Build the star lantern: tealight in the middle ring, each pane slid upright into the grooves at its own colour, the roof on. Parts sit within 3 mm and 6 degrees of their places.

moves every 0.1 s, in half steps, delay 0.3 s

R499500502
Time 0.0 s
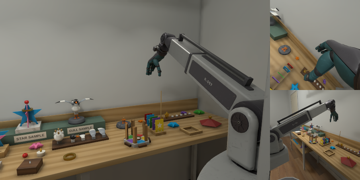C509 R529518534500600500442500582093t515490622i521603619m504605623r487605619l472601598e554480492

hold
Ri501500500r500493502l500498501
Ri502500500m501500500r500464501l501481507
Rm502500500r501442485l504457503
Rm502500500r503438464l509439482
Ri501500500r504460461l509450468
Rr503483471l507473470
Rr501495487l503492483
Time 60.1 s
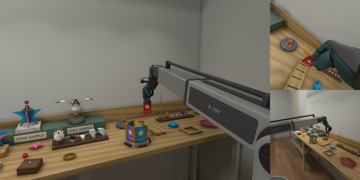C509 R516558522500600500471500596000t515540621i524553621m506554623r492528568l483530558e534514472

R466488413500532500500
R466496413500532500500
R469504418498532499500
R472512430498528499500
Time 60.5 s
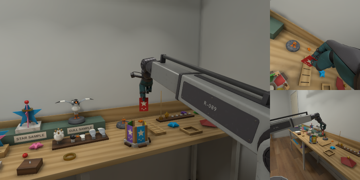C509 R510552505500600500492500600000t515540621i524553621m506554623r492528565l483531557e526509458

R481518451498520499500
R488520471498512499500
R496512490
hold
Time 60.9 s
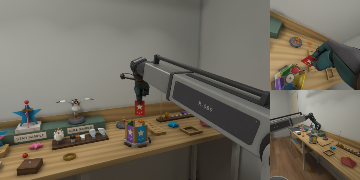C509 R504554489500600501515499599000t515540621i524553621m506554623r492528565l483531557e516510440

hold
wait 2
R499512502497506501500
R498522504496510500500
R498520504
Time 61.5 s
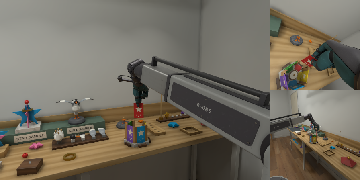C509 R503556486500600500518500598000t515540621i524553621m506554623r492528565l483531557e514512437

R498512504
R501510503
R502510501
R500506500t503514495r500501498
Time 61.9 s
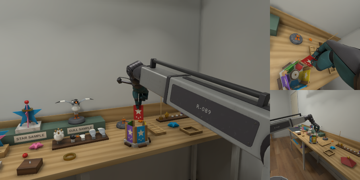C509 R503559486500600498522502597000t515540621i524553621m506554623r492528565l483531557e513514438

R499504502
hold
hold
R500520500
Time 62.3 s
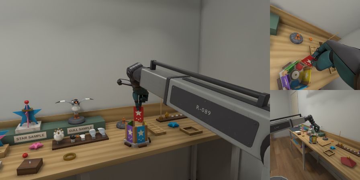C509 R503561486500600498522502597000t515540621i524553621m506554623r492528565l483531557e513516438

R500540500
R501556503500502500500
R501562503
R500560500
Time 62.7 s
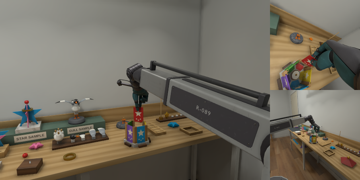C509 R503563486500600498522502597000t516540622i524553621m507554623r492529565l483531556e513518438

R500550500t501511495i499495498m499494497
R500534500t500504498i500498499m500498499r500500499
R502522501t500499500i500501500m500501500r500500501l500500501
Rr499500500l499500500
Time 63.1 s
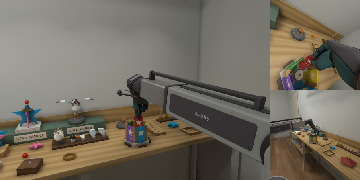C509 R503576486500600498523502597000t516540622i524553621m507554623r492529565l483531556e512528438

Rt500499500m500501500r500500499l500500499
Rt500499500i500501501m500501500r500500499l501500500
R499500502t500497500i500503501m500503500l501500500
Rt500494500i500507502m500507500r500500503l500499504
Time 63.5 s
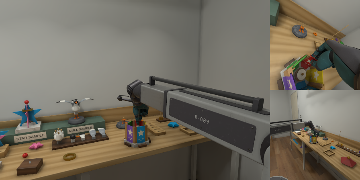C509 R503581486500600498523502597001t516539622i524555621m507555623r492529565l483531557e513533438

Rm500507500r500499505l500500504
Ri500505501r499502509l499501507
R500492500t499500500i500501500m500501500l500500506
R500474500t500497500i500503500m500503500r499503507l500501509
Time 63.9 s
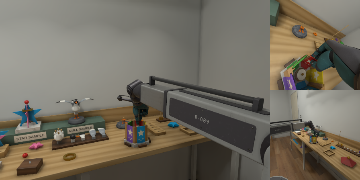C509 R503581486500600498523502597008t515536622i524558622m507558623r492529565l483531557e513533438

R505460504t500494500i500506500m500506500l500501508
R514462508t500490500i500510500m500509500r500501503
R533468514i500509500m500508500
R559472524499498502500
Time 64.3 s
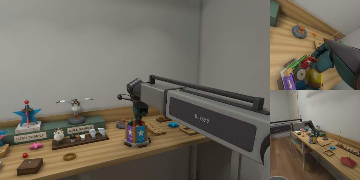C509 R503578486500600498523502597015t515532622i524562623m507563623r491530575l483531565e513531437

R580480532
R590484539500498500500t500499500
R594488540501498498500
R598492540501498498500
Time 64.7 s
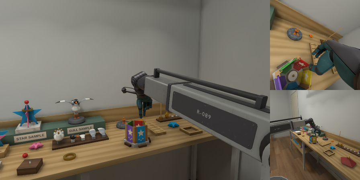C509 R511571489500600498523502597034t515523622i524573623m507572623r491532578l482532570e519524440

R596496539
R594498538502498501500
R596498539
R596498539501498498500
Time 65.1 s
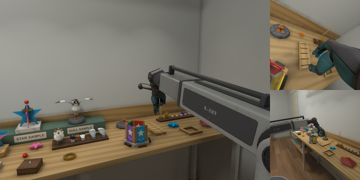C509 R531568498500600498521502598036t515522622i524573623m507573623r491532578l482532570e537522447

R598500540501498498500
R596502539
R594504538503498499500
R594506538
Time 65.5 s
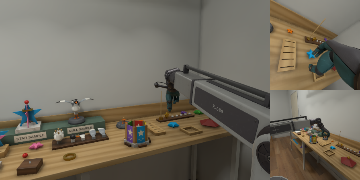C509 R552567506499600498519502598036t515522622i524573623m507573623r491532578l482532570e555521454

R596506539
R596506539500498500500
R594508538
R596510539501498498500
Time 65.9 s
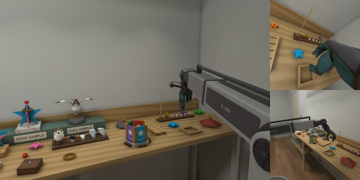C509 R574568515500600499518501598036t515522622i524573623m507573623r491532578l482532570e573522462

R594512538
R593516538
R589518536502498501500
R583522534
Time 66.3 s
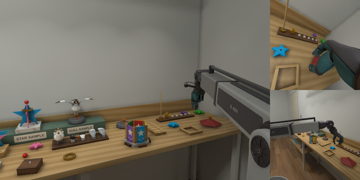C509 R596570523500600499516501599036t515522622i524573623m507573623r491532578l482532570e592523471

R569526528
R544528518501500498500
R522522509
R505510504
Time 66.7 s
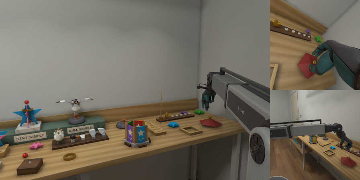C509 R616574531499600500515500599036t515522622i524573623m507573623r491532578l482532570e610527479

hold
hold
R498500499
hold
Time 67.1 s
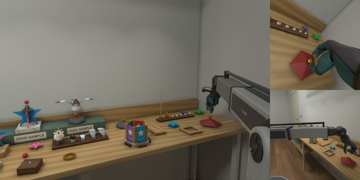C509 R622578534500600500515500599036t515522622i524573623m507573623r491532578l482532570e615531482

hold
R496498498
hold
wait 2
R503512508
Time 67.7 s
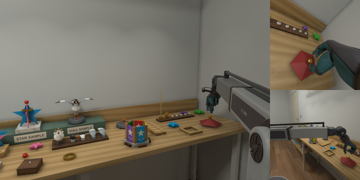C509 R622578534500600500515500599036t515522622i524573623m507573623r491532578l482532570e615531481

R509526515t500502500m500498500
R506536511t500505500i500497500m500495500
R502538505m500495500
R500534500t500504500i500496500m500495500
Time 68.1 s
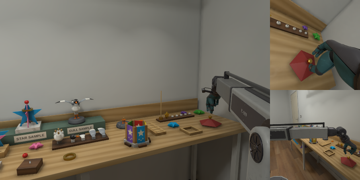C509 R623580535500600500515500599036t515522622i524573623m507573623r491532578l482532570e616532482

R498528499t500504500i500497500m500495500
R498514499t500504500i500497500m500495500
Rt500504500i500497500m500495500
Rt500504500i500496500m500495500
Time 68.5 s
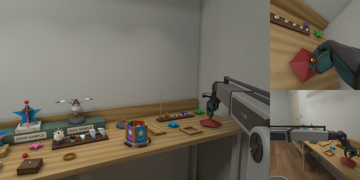C509 R624588535500600500515500599026t515527622i524570623m507567623r491532578l482532570e617538483

Rt500504500m500494500
Rt500499500i500496500m500500499
Ri500496500
Ri500496500
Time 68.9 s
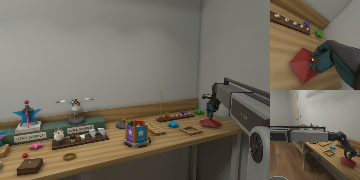C509 R624589535500600500515500599018t515531622i524566623m507562623r491532578l482532570e617540483

Ri500496500
Ri499495499
R499500502t500503499i499499499
Rt501508498i499498500m499498500r500499498l500500499
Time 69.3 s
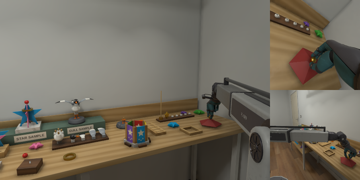C509 R624589535500600500515500599018t515529622i524562623m507563622r491532578l482532570e617540483

Rt501510497m499498499r500499496l501499497
Rt501508498i500496499l501499496
Rt501508498i499494499m500497499r500499496l502499496
Rt501508498m500496499r500499496l502500496
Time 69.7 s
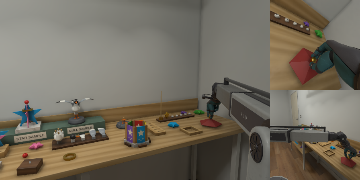C509 R624589536500600500515500599016t515531622i524561623m506562623r491531578l482532569e617540483

Rt501509497m500495498r500499496l502500496
Rt501510497i499493498r500499496l501500496
Rr500499496l500499496
hold
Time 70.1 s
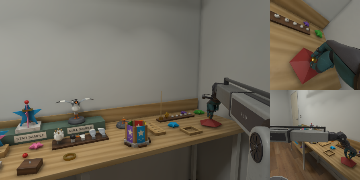C509 R624589536500600500515500599014t515532622i524560622m506562622r491530573l484531563e617540483

R498486499i499494499m500496499r500499496l500500498
R498464499r500499496l500501498
R489440495
R472424489r500500496
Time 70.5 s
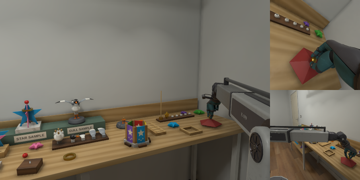C509 R624589536500600500515500599014t515532622i524560622m506562622r492529570l483530559e617540483

R451424478500502500500t501512496m500495498
R429436467500506500500t501513495i498493498m500494497r500500497
R415446459498508499500t501515495i498492498m500493497
R408456456498506499500
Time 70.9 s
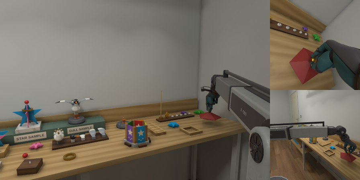C509 R620575534500600500515500599014t515532622i524560622m506562622r492528566l483531557e614530482

R406466455500506500500r500501498
R402470454500508500500
R402476454497508501500
R402480454499506502500
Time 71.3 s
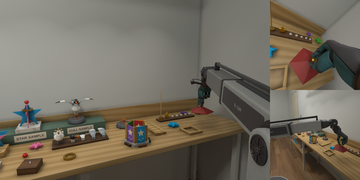C509 R602564524500600500520500598014t514532622i524559622m506561622r492528565l483531557e598520473

R400484453500506500500
R400486453498508499500
R400488453497508501500
R402490454499506502500
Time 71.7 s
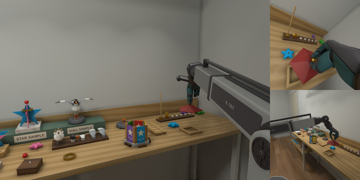C509 R578559512500600500526500596014t514532622i524559622m506561622r492529565l483531557e574515460

R403492452500506500500
R401494451500508500500
R400496453499508502500
R400498453497508501500
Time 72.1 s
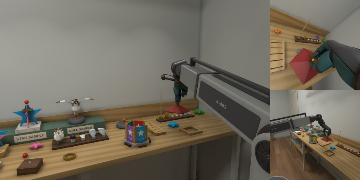C509 R559557503500600500531500595014t514532622i524559622m506561622r492529565l483531557e559513453

R402500454498506499500
R400502453500506500500
R404506454499508502500
R404508454497508501500
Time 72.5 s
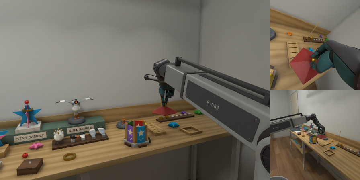C509 R537556492500600500537500593014t514532622i524559622m506561622r492529565l483531557e540512443

R406512455498506499500
R410516457500506500500t503515495i499493498r500500498
R429520467499506502500
R453522479
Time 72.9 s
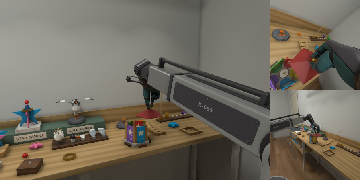C509 R515557481500600500543500590014t514532622i524559622m506561622r492529565l483531557e521513434

R476518490
R493508497t502513496i499494498m500495498l501500500
Rt502510497i499495499m500496499
hold
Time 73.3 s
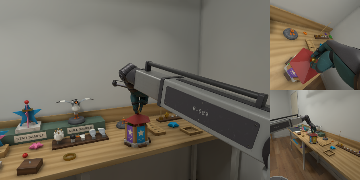C509 R501562475500600500546500589014t515532622i524559622m506561622r492529564l483531557e506517428

hold
Rm500495498
hold
hold
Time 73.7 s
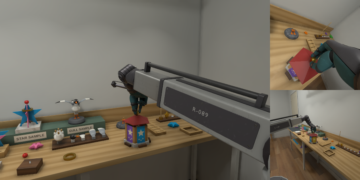C509 R501562474500600500546500589014t515532622i524560622m506562623r492529564l483531556e506518428

hold
hold
R501500503
hold
R501500503
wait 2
